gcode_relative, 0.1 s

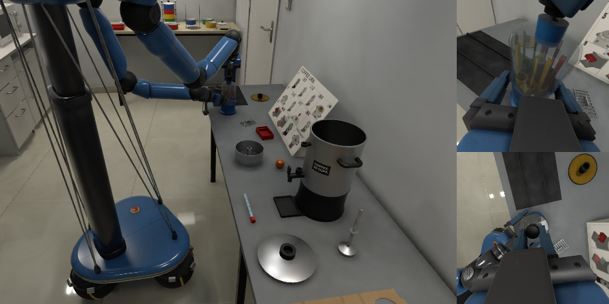R 644 27 960, 19 28 -94, 84 -55 0, 27. L 647 33 830, 92 -5 -39, -5 -100 0, 94. Base. Camera -358 -1117 1520, 55 62 -56, 76 -65 3

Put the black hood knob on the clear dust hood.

T1 G91 G1 X0.0 Y0.0 Z0.0 A0.0 B0.0 C0.0 S0.3
T2 G91 G1 X0.0 Y0.0 Z0.0 A0.0 B0.0 C0.0 S72.0
